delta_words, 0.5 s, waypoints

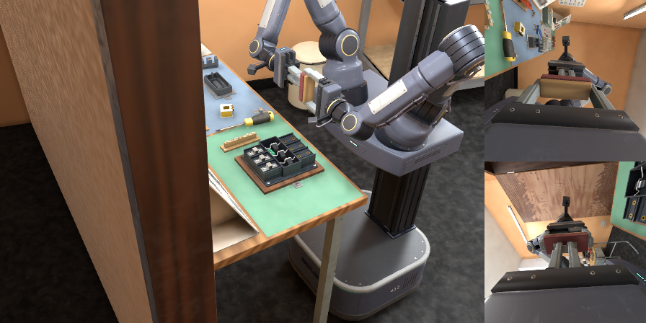R 172 824 1342, 50 0 -87, 0 100 -1, 11. L 184 826 1319, -50 0 86, -1 -100 0, 89. Base. Camera 1915, 0 64 77, 100 0 0

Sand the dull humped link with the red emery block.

R right 2 near 2 tipaway 0 close 11 L left 1 up 2 away 3 tipaway 0 close 10 B500500500
